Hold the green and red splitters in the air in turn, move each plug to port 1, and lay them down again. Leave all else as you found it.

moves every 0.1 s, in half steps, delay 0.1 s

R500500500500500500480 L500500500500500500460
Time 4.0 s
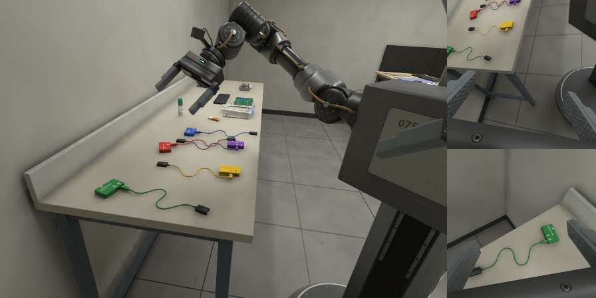C526 R475540405439561449423471557110e540504497 L563533315479562576590543490110e627523237

R496506504 L496502502502496498460
R491516511 L489506505507492493460
R479536527500502500500 L477512513513486488460
R465558544498506500500 L464516516518480484460
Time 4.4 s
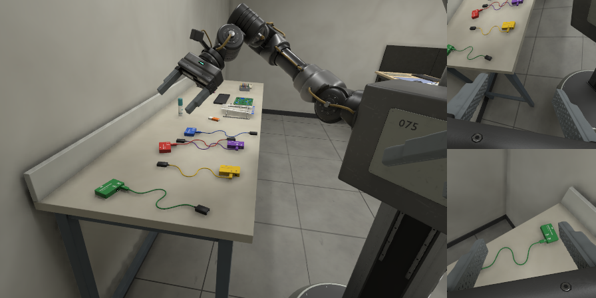C526 R473543407439561449423471557090e539508499 L561534316478560577592540496067e626525237

R456574553498508500500 L460520519520476484460
R453576552498508498500e476618523 L462518518518476484473
R457570545500510498500e490584517 L466518518518478484500
R454572535498518498500 L466518516520476484500
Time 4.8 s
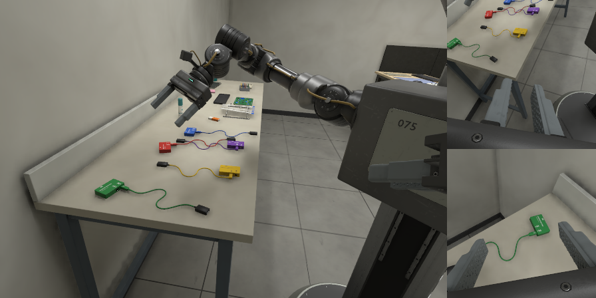C526 R465557416437561451426472561090e535529503 L554538320472553580595529515026e622533237

R449578528496528498500e483546496 L460522517522474481500
R449574514494536497500 L456522517522472479500
R452564501492542497500e426620450 L452524520524472479500
R460550488490542497500e417628425 L454522519524472479500
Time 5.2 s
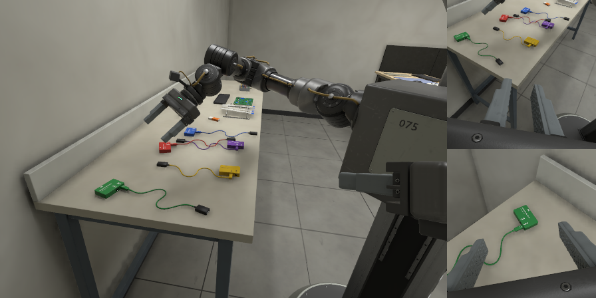C526 R455571420429560463440477576090e528543499 L545542323464545582593512535026e618542238

R469534477492540497500e420586418 L458522519522472481500
R479524474494536497500e436528433 L463518514520476484500
R481516476494534499500e450480447 L469516512517478486500
R484516482494530499500e463460458 L471516511515482486500
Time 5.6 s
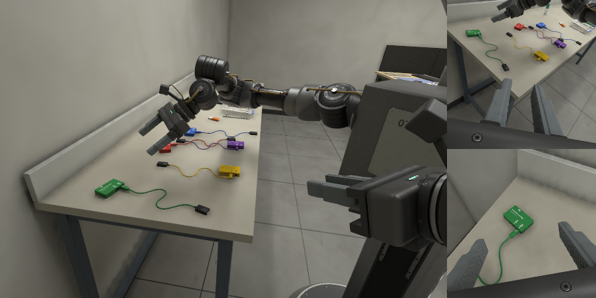C526 R450576415423560477460482590090e516552486 L538546326455538581587496550026e615550241

R484518484494528499500e465450462 L473514513515482488500
R484520484496526498500e469444455 L471516511515482486500
R486520481496526496500e466438449 L471514511515480486500
R486522479496528496500e465434440 L469516512517480486500
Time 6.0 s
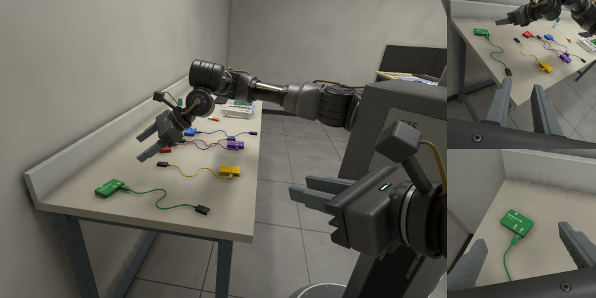C526 R447580411421561489476486596090e509542478 L532549328449535579579483559026e612554243

R481526478494534497500e463424424 L465520514518476484500
R479528474492540497500e461416402 L457524515522474481500
R477528472492542497500e463420383 L454524517524472479500
R477530472493544495500e468432379 L453526515524470479500
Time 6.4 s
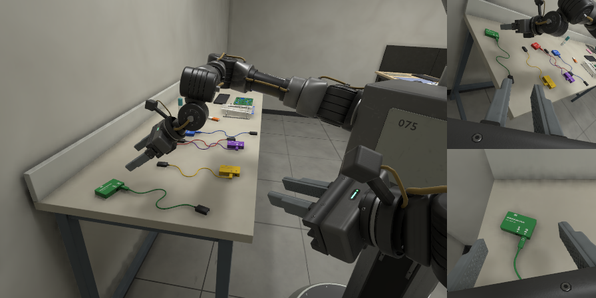C526 R443585406422562505500492600090e502527461 L524553331440531574566465567026e609561246

R477530472491544495500e474450376 L454524517524470479500
R479530472492542497500e478470380 L454524517524470479500
R481530470492542497500e485482383 L456524517522472479500
R483530470492540497500e490492392 L459524515520474482500
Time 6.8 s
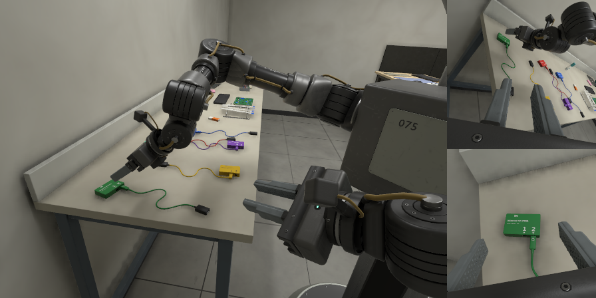C526 R438591401427565523528497596090e498520438 L515558335431529566545446571026e604567252

R485522476494532497500 L467520512517478486500
R490516483496522498500 L477514509513484490500
R495508492498512498500 L489506505507490493500
L496502502
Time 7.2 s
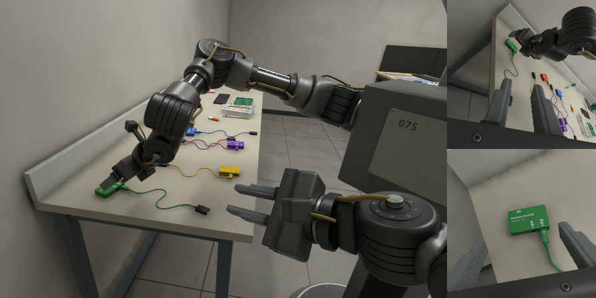C526 R436594397433567533544500590090e497521425 L510561336426529561533437570026e601570256

hold
hold
R500500502500500500494
R493502509498500496500e503490506
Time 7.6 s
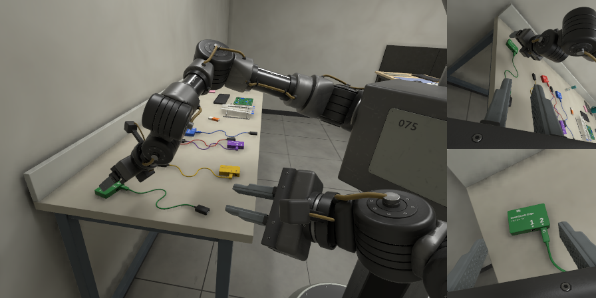C526 R436594397433567533544500590084e497521425 L510561336426529560532436570026e601570256

R482508516495500492500e502492516
R467518530492500487500e499502528
R458532537492500483500
R452542538492500485500
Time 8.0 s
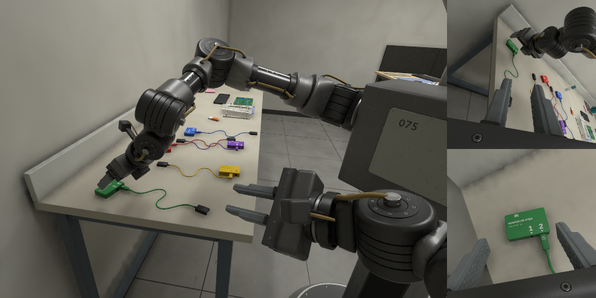C526 R431597402439573530544500590084e497521429 L510561336426529560532437570026e601570256

R455546529
R462542520
R472536515500500500500
R479528512
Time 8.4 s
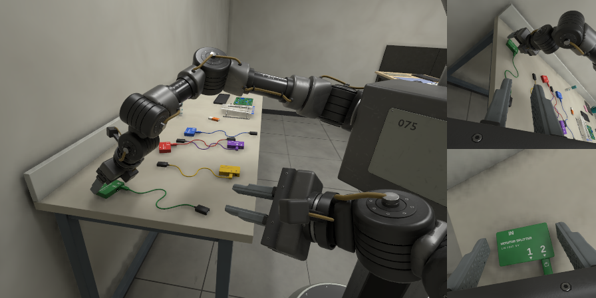C526 R423606407442576529544500590084e496527430 L510561336426529560532437570026e601570256

R485520510
hold
R498504502
hold
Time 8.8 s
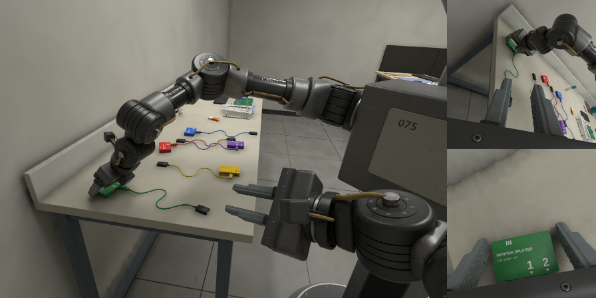C526 R421609408442576529544500590084e496529430 L510561336426529560532437570026e601570256

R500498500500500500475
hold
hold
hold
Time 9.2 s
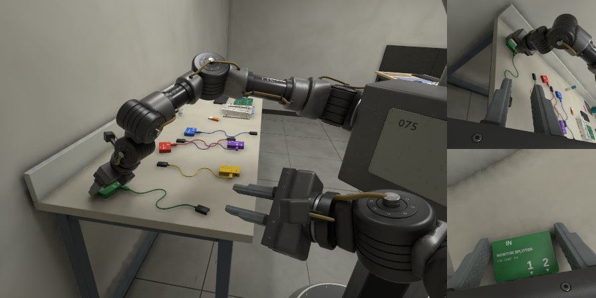C526 R421608408442576529544500590070e496529430 L510561336426529560532437570026e601570256

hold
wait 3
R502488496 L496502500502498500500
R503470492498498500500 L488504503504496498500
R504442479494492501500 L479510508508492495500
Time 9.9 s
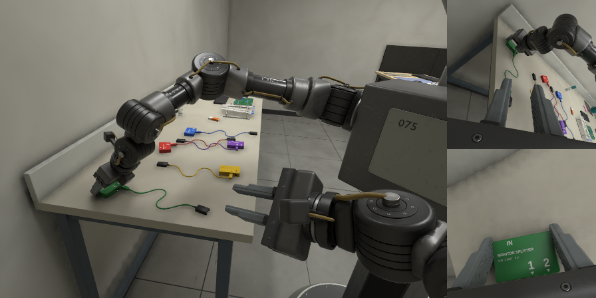C526 R421607408442576529544500590069e496528430 L510561336425529560532436570026e600571256

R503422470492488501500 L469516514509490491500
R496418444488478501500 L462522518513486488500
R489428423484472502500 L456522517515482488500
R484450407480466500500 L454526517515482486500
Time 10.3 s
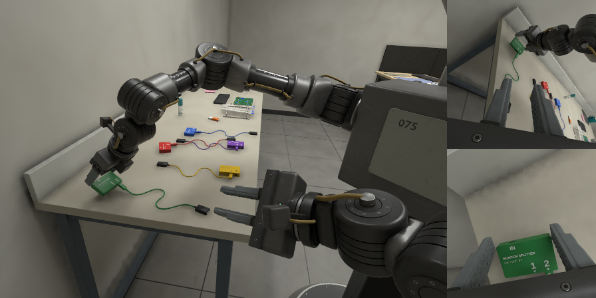C526 R421593400439577518535506594066e498520434 L503564339423529556522430567026e596573262

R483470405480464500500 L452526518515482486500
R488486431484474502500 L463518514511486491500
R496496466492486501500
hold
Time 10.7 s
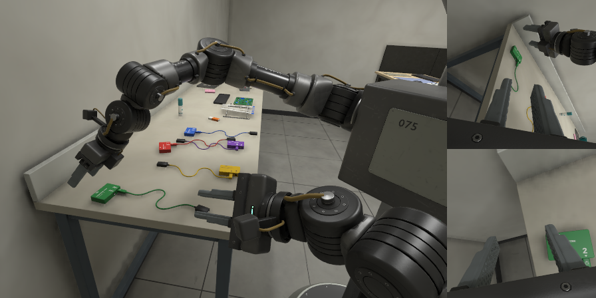C526 R418588384437578497516517597059e498520434 L495569342420531551510423563026e592575268

hold
R509502505502502502531
R520506514507504505500 L500500500
R539512528513510509500
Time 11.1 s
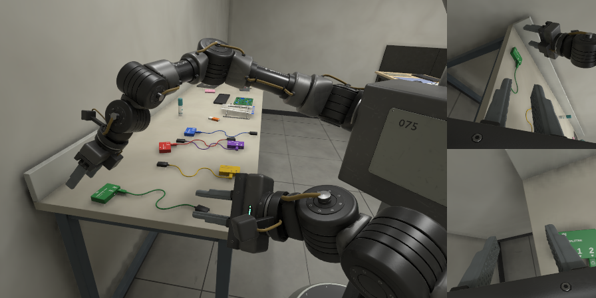C526 R419588385437577497516516597059e498520435 L495569342419530551510423563026e592575268

R557518538519514512500
R565522543522516514500
R565522545524516513500
R552518536519512510500 L500500500
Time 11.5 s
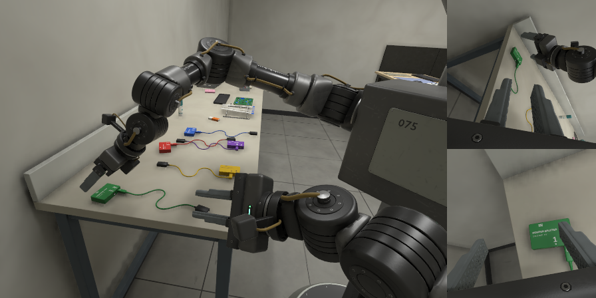C526 R430591392431571512523506597090e498520436 L495569342419530551510423563026e592575268

R535512524513508507500
R517506512506504503500
hold
hold
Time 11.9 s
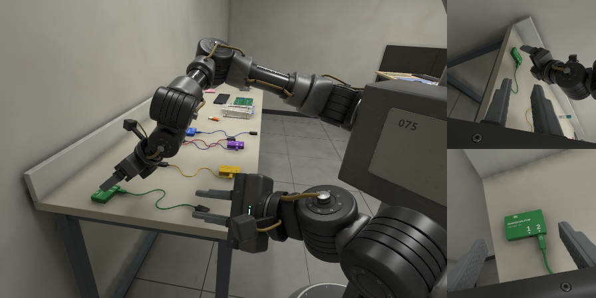C526 R436594396429567520527500596090e498520434 L495569342419530551510423563026e592575268

hold
R492506503500500498494
R483514506499500494500
R467528512497502488500
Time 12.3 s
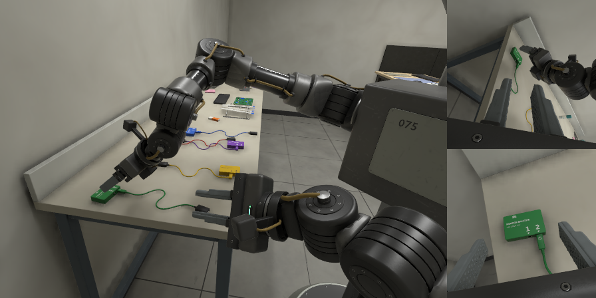C526 R434595397430568520527500596086e498521435 L495569342419530551510423563026e592575268

R455538515494502483500e496516502
R450546518494502485500e494524499
R451544514497500490500e494534499
R463540510497500494500e492544503
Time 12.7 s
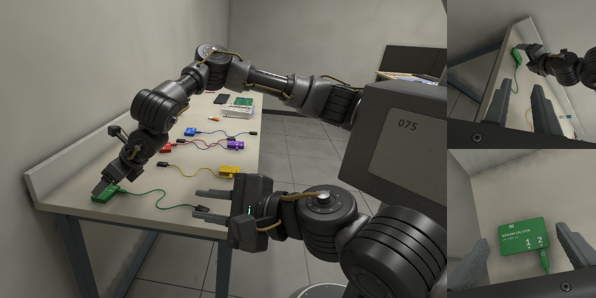C526 R425603400437575519529500596084e497525434 L495569342419530551510423563026e592575268

R471532509
R481522506
R487516506
R494508501
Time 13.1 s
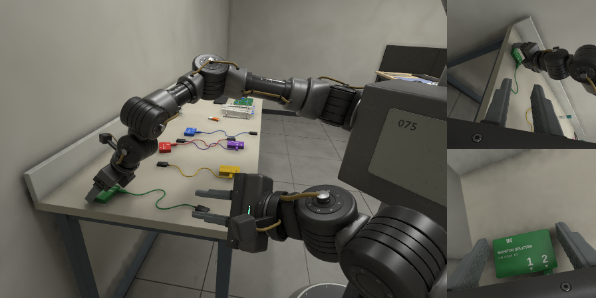C526 R421608401438576519529500596084e496531434 L495569342419531551510423563026e592575268

hold
hold
R500500500500500500475
hold
hold
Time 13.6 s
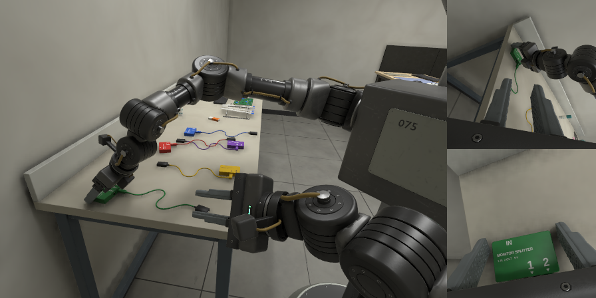C526 R420609401438576519529500596077e495531434 L495569342419530551510423563026e592575268

hold
hold
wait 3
R502486498500498500500 L498500500
R503468494498496500500 L494502503502498498500
